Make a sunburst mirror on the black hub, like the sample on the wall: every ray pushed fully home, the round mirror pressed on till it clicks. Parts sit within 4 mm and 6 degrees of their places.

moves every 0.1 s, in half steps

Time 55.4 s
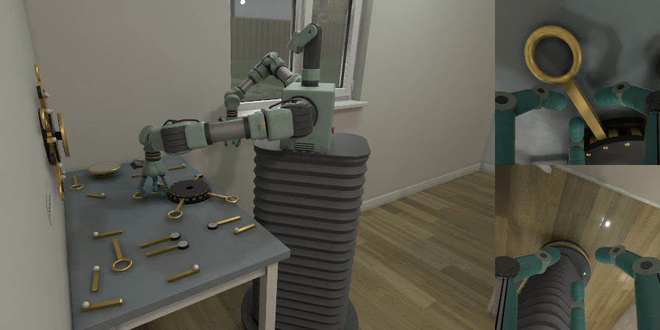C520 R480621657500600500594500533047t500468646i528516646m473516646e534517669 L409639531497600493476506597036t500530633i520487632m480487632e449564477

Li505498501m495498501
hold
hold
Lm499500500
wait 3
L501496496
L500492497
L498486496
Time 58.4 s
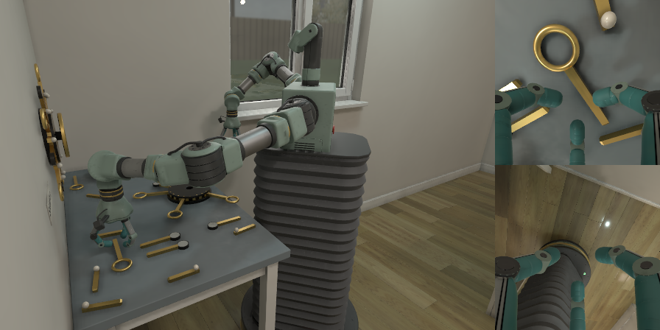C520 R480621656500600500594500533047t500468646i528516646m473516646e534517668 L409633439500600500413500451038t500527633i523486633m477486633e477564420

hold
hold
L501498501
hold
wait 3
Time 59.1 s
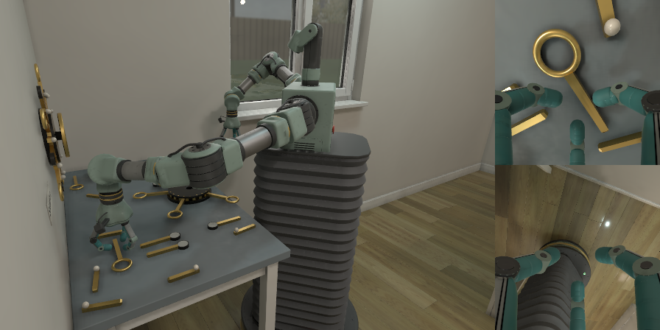C520 R480621656500600500594500533047t500468646i528516646m473516646e534517668 L409635439500600500414500450038t500527633i523486633m477486633e477564420

L503496503
L502496504
L502496504
hold
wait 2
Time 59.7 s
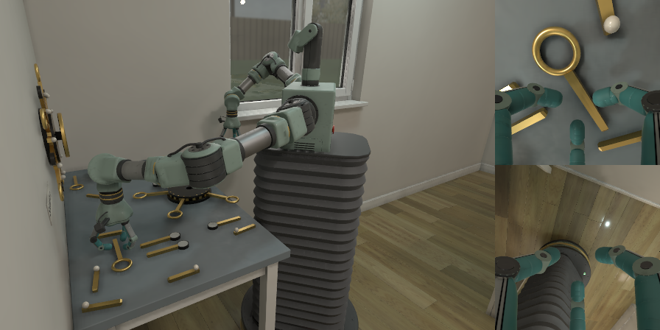C520 R480621656500600500594500533047t500468646i528516646m473516646e534517668 L409635439500600500414500450038t500527633i523486633m477486633e477564420

L503518500500502500500t500495500i496503500m504503500
L503538497
L503546497t500495500i496503500m504503500
L503534497t500497500i496502500m504502500
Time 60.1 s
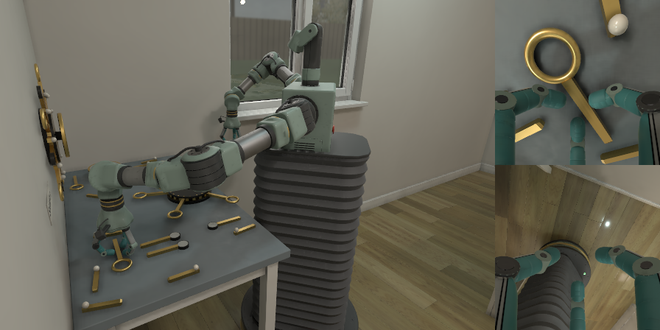C520 R480621656500600500594500533047t500468646i528516646m473516646e534517669 L409640439500600500413500450029t500522633i519489633m480489633e476567421

L503518500t500497500i496502500m504502500
Lt500497500i496502500m504502500
Lt500496500i496502500m504502500
Lt500496500i496502500m504502500
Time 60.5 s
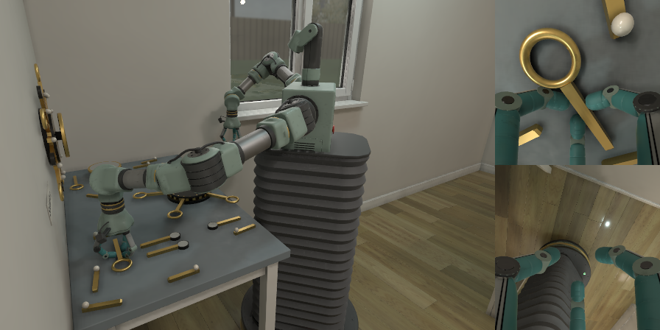C520 R480621656500600500594500533047t500468646i528516646m473516646e534517668 L409642439500600500413500450020t500518633i515491633m485491633e476568421

Lt500496500i496502500m504502500
Lt500501500i498501500m504503500
Li501500500m504503500
Lm504503500
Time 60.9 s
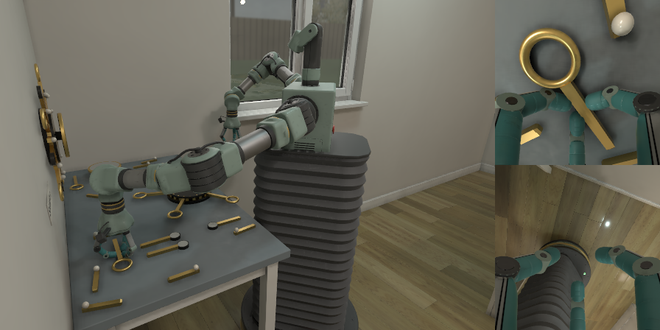C520 R480621656500600500594500533047t500468646i528516646m473516646e534517668 L409642439500600500413500450016t500519633i513492633m489493633e476568421

Lt500497498i497502498m502501498
L503496497t500493496i492505495m505503495
L503486497t500490494i488507492m508506492
L503470500500502500500t500490495i490507493m509507493
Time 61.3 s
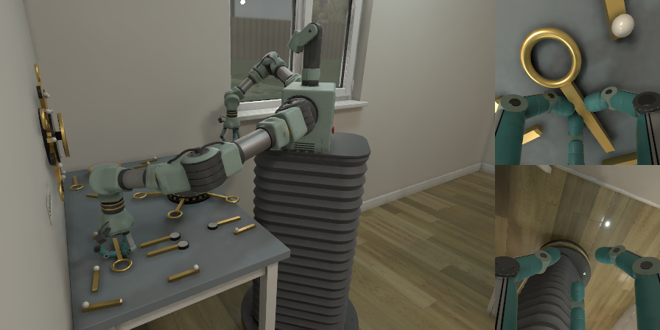C520 R480621656500600500594500533047t500468646i528516646m473516646e534517668 L409641439500600500413500450009t500517631i507493630m492493630e476568421

L502452510501508501500m508507493
L504440525501516501500t500490495
L507442562500538500500m506508494
L509454599500562500500i495508495
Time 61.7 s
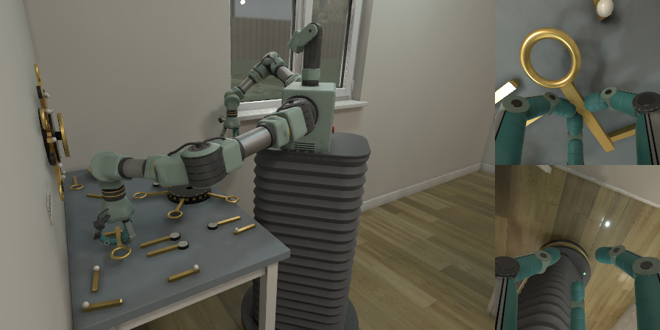C520 R480621656500600500594500533047t500468646i528516646m473516646e534517668 L410633444500600500408500462008t500517632i506493630m493493630e476564420

L510472634500584500500
L511486651500598500500
L512494662500604500500
L513496664500606500500
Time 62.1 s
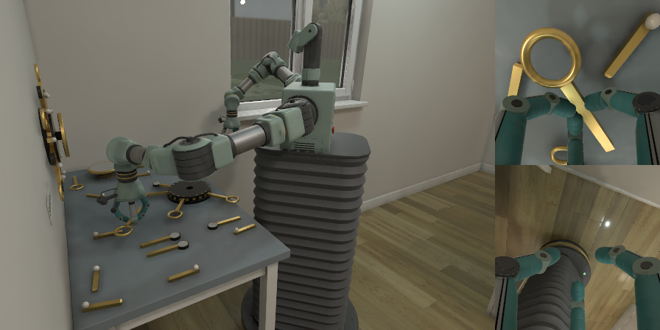C520 R480621656500600500594500533047t500468646i528516646m473516646e534517668 L411631469500600500401500516008t500517632i506493630m493493630e470563427

L513496664500604500500
L513496664500604500500t500490494i496509495m505509494
L513496664500604500500
L513496664500606500500
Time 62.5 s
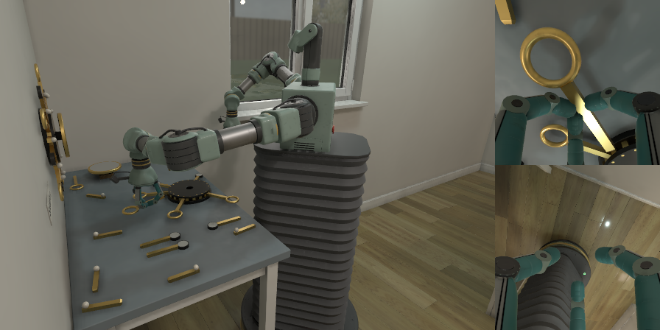C520 R480621656500600500594500533047t500468646i528516646m473516646e534517668 L413631496500600500428500569008t500517632i506493630m493493630e460563441

L512496662501606501500
L512496662503606500500
L512496662503604500500
L512496662500604500500
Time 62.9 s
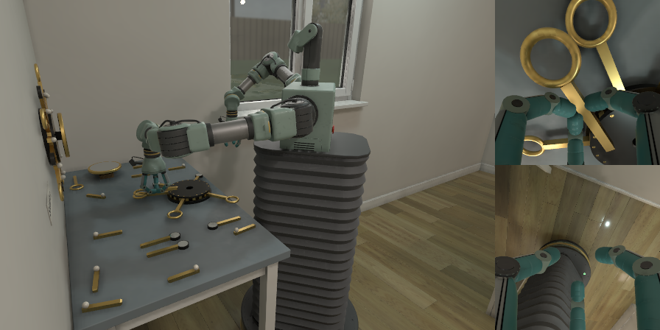C520 R480621656500600500594500533047t500468646i528516646m473516646e534517668 L414630523500600500481500598008t500517632i506493630m493493630e452561461

L512496662500604500500t500490493i497509495
L512498662501606501500
L512496662501606501500
L513498661501606501500
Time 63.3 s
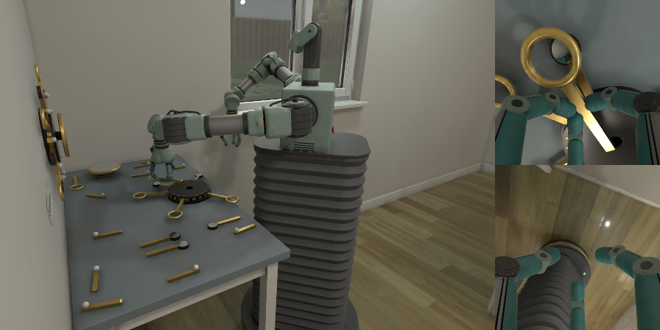C520 R480621657500600500594500533047t500468646i528516646m473516646e534517668 L416631551501600500540500592008t500517632i506493630m494493630e448559486

L513500655501602501500t500489493i498509496m504509495
L512504647501596501500
L510518616501576501500t500490495i494507494m507507493
L508528579501554501500
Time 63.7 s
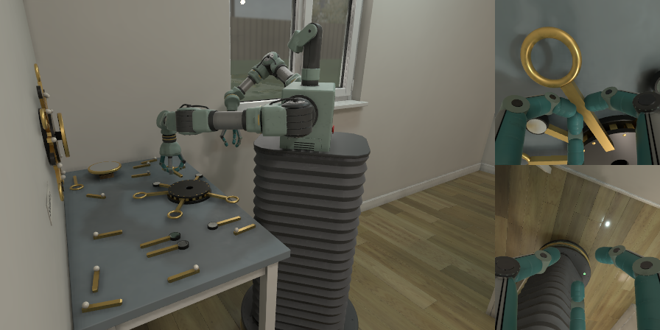C520 R481621657500600500594500533047t500468646i528516646m473516646e534517668 L417632574501600500580500560008t500517632i506493630m494493630e452559513

L505534539501530501500
L504530514
hold
L501508496
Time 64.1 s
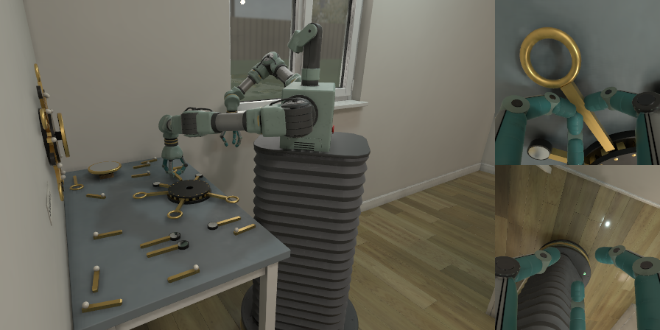C520 R480621656500600500594500533047t500468646i528516646m473516646e534517668 L417637578500600500586500552008t500517632i506493630m494493630e455562520

hold
hold
hold
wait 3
L504496493
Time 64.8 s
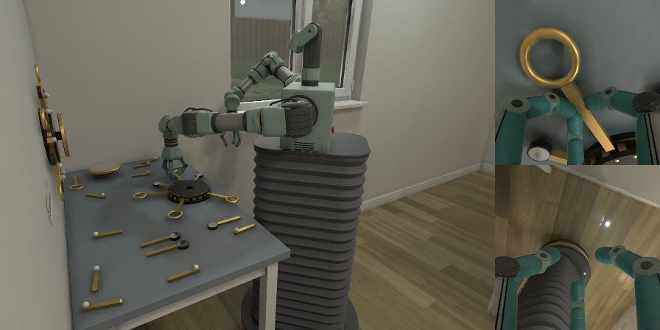C520 R480621657500600500594500533047t500468646i528516646m473516646e534517668 L417638578500600500585500552008t500517632i506493630m494493630e455563520

L505496491
hold
hold
hold
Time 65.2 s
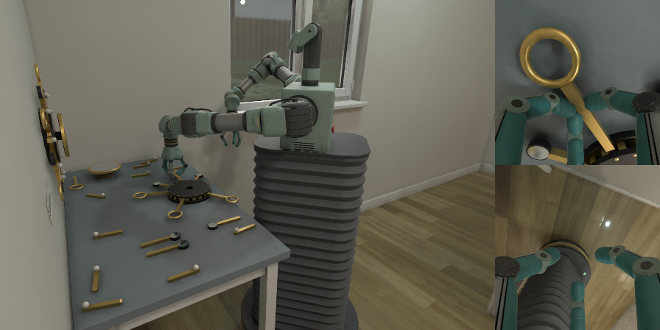C520 R480621657500600500594500533047t500468646i528516646m473516646e534517668 L417638577500600500585500552008t500517632i506493630m494493630e455563519

hold
L504498496501500501500
L504500496503500503500
L507500493
L508502491503500503500
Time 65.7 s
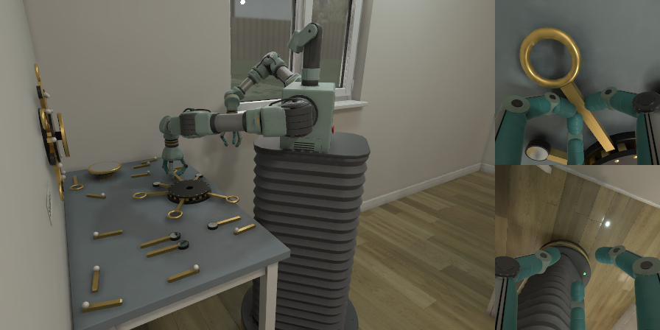C520 R480621657500600500594500533047t500468646i528516646m473516646e534517668 L418638577499600501585500552008t500517632i506493630m494493630e454563517

L509502487
L509504484
L509504487
L508504488
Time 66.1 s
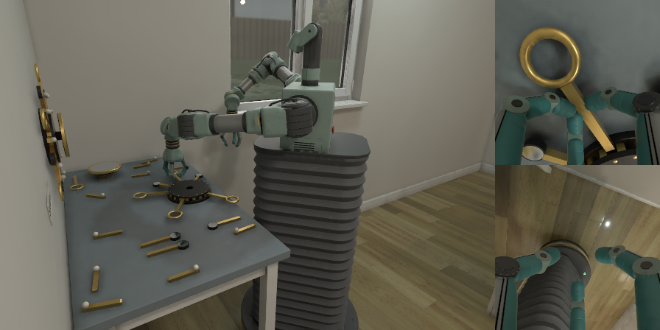C520 R480621657500600500594500533047t500468646i528516646m473516646e534517668 L419639575498600502585500552008t500517632i506493630m494493630e453563514

L508502488
L510498485
L513496479e494508479
L514494475
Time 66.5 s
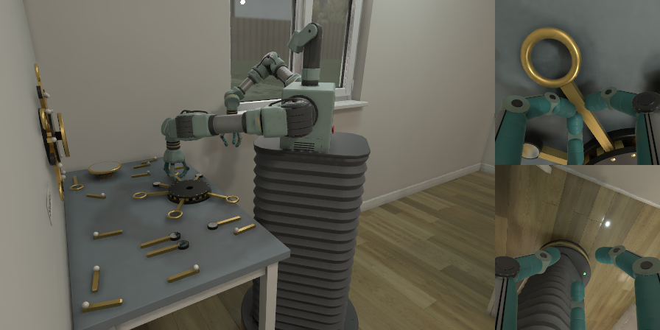C520 R480621657500600500594500533047t500468646i528516646m473516646e534517668 L420639573498600502585500552008t500517632i506493630m494493630e452563511

L517494472
L518496473
L514496478
L513498482
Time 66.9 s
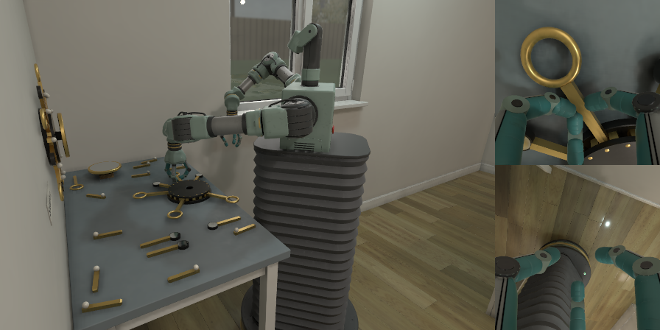C520 R480621657500600500594500533047t500468646i528516646m473516646e534517668 L422639569498600502585500552008t500517632i506493630m494493630e451563505

L508496488
hold
hold
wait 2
Lt500495497i497504497m503504497
